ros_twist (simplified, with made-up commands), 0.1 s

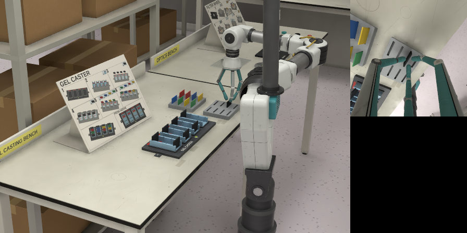R 227 -619 955, -1 0 -100, -98 20 1, 20, tips 0 -16 200, 14 8 200, -14 8 199. Base. Camera -172 1802 1953, 24 -88 -41, -96 -27 1

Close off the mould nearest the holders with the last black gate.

twist: {linear: {x: 0.001, y: 0.002, z: -0.010}, angular: {x: 0.00, y: 0.00, z: 0.00}}
gripper: {position: 0.019}
thumb: {thumb_x: 0.000, thumb_y: 0.000, thumb_z: 0.000}
index: {index_x: 0.000, index_y: 0.000, index_z: 0.000}
middle: {middle_x: 0.000, middle_y: 0.000, middle_z: 0.000}
cmd_vel: {linear: {x: 0.000, y: 0.000}, angular: {z: 0.00}}
